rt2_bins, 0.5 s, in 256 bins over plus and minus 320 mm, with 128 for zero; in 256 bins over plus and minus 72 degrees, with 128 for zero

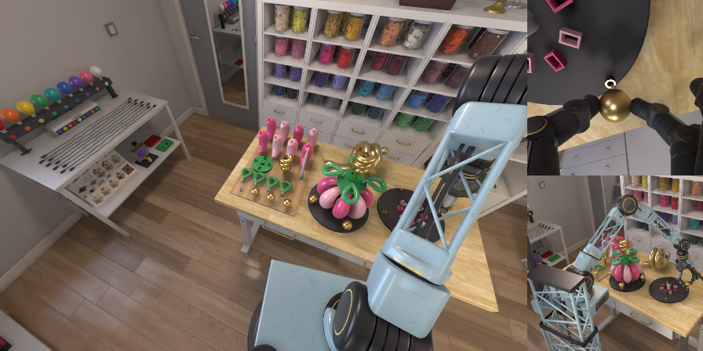R 604 -464 85, -13 -25 -96, 78 -62 5, 33, tips 0 -29 175, 30 95 176, 0 27 177, -30 106 172. Base. Camera 13 220 849, 59 14 -79, 22 -97 0

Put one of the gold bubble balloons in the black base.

0 126 129 125 127 126 128 225 128 128 128 128 128 128 128 128 128 128 128 128 128 128 128
